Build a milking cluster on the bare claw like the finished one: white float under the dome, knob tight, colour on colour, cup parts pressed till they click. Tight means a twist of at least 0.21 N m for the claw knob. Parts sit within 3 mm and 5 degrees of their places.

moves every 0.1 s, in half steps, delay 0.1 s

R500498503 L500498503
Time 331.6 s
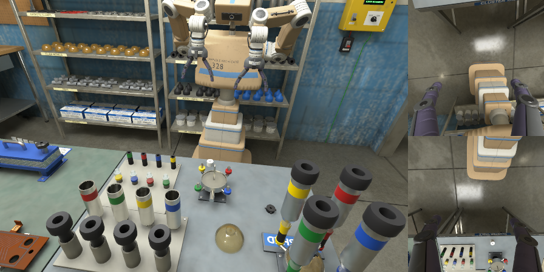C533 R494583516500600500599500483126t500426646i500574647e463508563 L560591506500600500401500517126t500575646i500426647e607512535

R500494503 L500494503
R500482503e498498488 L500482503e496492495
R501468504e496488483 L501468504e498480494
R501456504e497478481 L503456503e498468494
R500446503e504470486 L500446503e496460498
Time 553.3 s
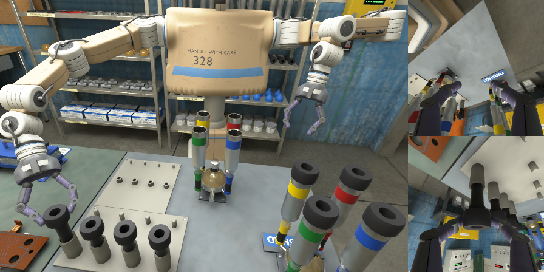C533 R417610334545570445578500563043t500472645i500532646e397542427 L583589407480594472580500440054t500536646i500465647e646515447

R507408505
R522402513
R539396522e477452517
R557402530e480456520
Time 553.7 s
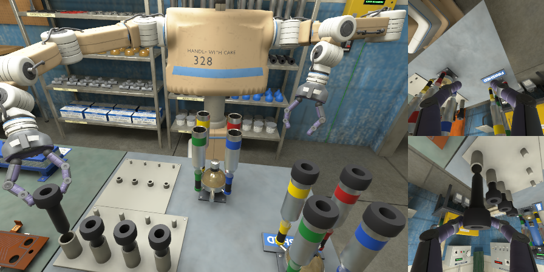C533 R418592335544570445578500563043t500472645i500532646e393533429 L583589407480594472580500440054t500536646i500465647e646515447

R571406534
R582414538
R585424538
R592430540
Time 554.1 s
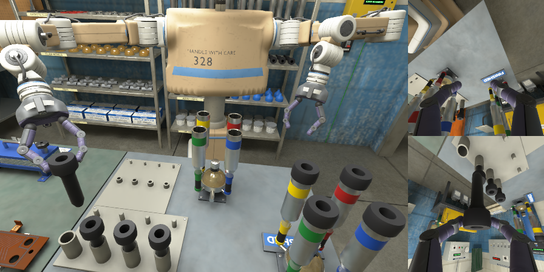C533 R431574341544570444578500562043t500472645i500532646e389526434 L583589407480594472580500440054t500536646i500465647e646515447

R593434542
R594438543
R594442543
R598444545
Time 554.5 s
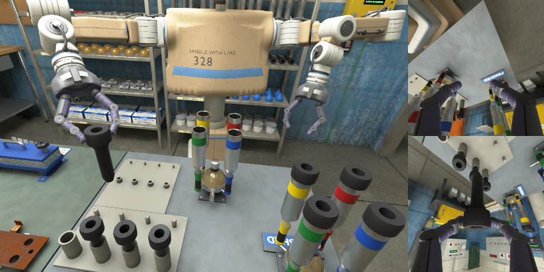C533 R450561349544570444578500562043t500472645i500532646e390521433 L583589407480594472580500440054t500536646i500465647e646515447

R600446547
R600450547e543460467
R600452547e551456465
R601454548e561450464
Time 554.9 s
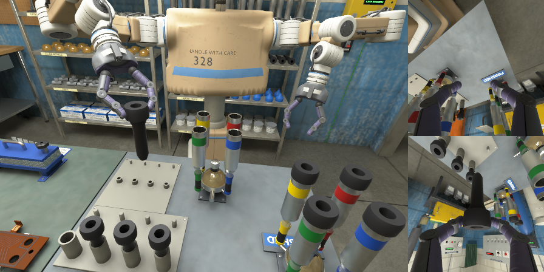C533 R470550358544570444578500563043t500472645i500532646e397515427 L583589407480594472580500440054t500536646i500465647e646515447

R601458548e569440470
R604460548e574434476
R604464548e581430484
R602466550e586436487
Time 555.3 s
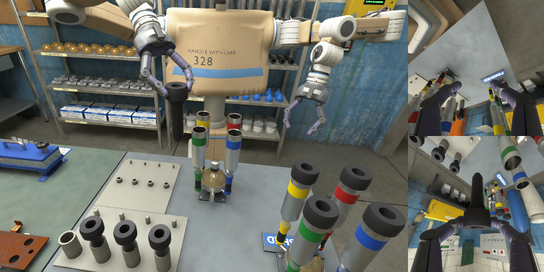C533 R491542367544570445578500563043t500472645i500532646e410502421 L584589407480594472580500440054t500536646i500465647e646515447

R604470551e593436495
R605478550e598442501
R600486547e596456502
R583504540
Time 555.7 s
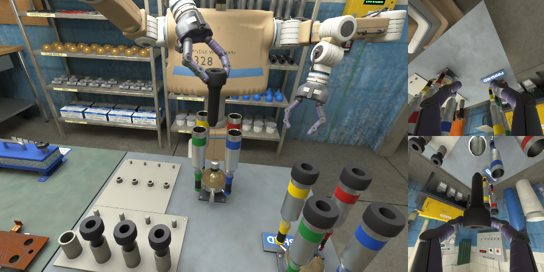C533 R512537377544571445578500563043t500472645i500532646e429489420 L584589407480594472580500440054t500536646i500465647e646515447

R560522531
R531534518
R508534509
R497520503
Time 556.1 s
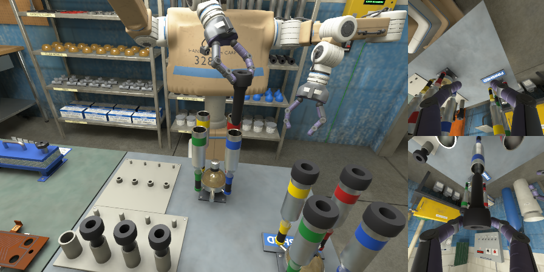C533 R526540383544571445578500563043t500472645i500532646e442487419 L584589407479594472580500440054t500536646i500465647e646515447

R494506502
R497498503
hold
hold
